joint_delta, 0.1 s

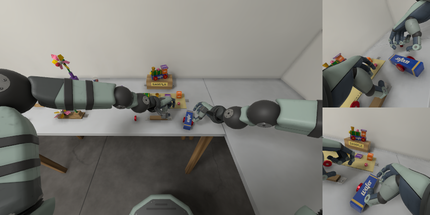R joints 148 49 33 133 29 19 9, 482 -148 52, 16 57 -81, 97 -26 1, 24, tips 14 14 91, 13 65 92, 5 36 63, -8 34 55. L joints 127 22 54 111 17 10 -24, 505 -52 47, 1 -40 -91, -86 47 -22, 23, tips 13 -15 91, 13 -64 91, 6 -37 62, -8 -34 56. Torso joints 540. Base. Head 0 47. Camera 134 -1 473, 68 0 -73, 0 -100 0

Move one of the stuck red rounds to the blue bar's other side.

R500500500500500500500501t500500500i500500500m500500500 L461522512500462501536501t500500500i500500500m500500500r500500499
